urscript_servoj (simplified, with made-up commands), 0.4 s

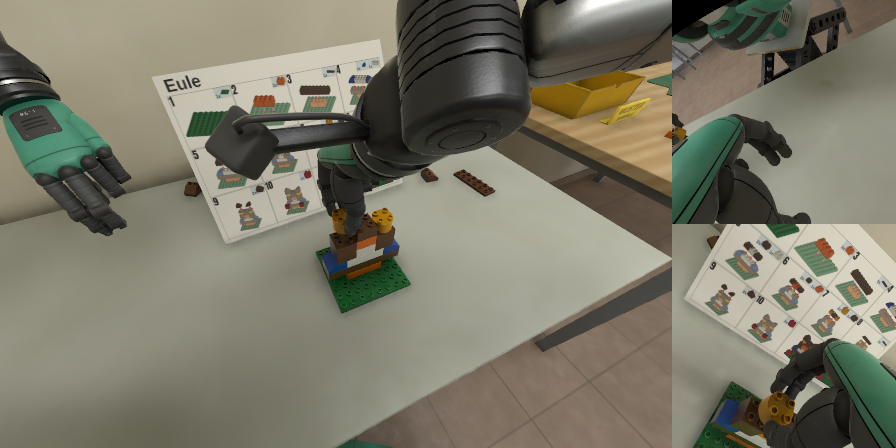R joints 147 30 -107 126 83 -59 73, 441 41 154, 1 1 -100, 88 47 1, 25, tips 15 26 124, 24 65 126, 6 66 125, -10 43 56, -22 42 51. L joints 118 79 -87 93 130 -115 -103, 421 379 153, 1 -1 -100, 64 77 0, 56, tips 15 -11 124, 24 -82 125, 6 -82 125, -10 -40 66, -22 -39 60. Torso joints 116. Base. Head 8 30. Camera 221 13 383, 66 12 -74, 13 -99 -4
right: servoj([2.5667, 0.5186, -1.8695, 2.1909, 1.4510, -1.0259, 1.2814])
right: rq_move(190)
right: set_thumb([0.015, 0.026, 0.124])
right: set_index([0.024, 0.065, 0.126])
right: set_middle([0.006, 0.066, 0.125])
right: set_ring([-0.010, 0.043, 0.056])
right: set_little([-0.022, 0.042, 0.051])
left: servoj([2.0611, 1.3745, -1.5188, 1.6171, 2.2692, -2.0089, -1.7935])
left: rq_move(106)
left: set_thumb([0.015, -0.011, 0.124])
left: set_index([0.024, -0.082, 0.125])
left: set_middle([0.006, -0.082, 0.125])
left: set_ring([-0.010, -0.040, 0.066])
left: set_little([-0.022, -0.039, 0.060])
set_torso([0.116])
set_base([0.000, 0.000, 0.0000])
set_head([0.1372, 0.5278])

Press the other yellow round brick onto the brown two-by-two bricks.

right: servoj([2.5537, 0.5006, -1.8706, 2.1823, 1.4373, -1.0163, 1.2831])
right: rq_move(230)
right: set_thumb([0.016, 0.041, 0.120])
right: set_index([0.023, 0.057, 0.123])
right: set_middle([0.006, 0.059, 0.123])
left: set_thumb([0.015, -0.012, 0.124])
left: set_little([-0.021, -0.039, 0.060])
set_base([0.000, 0.000, -0.0001])
set_head([0.1356, 0.5279])
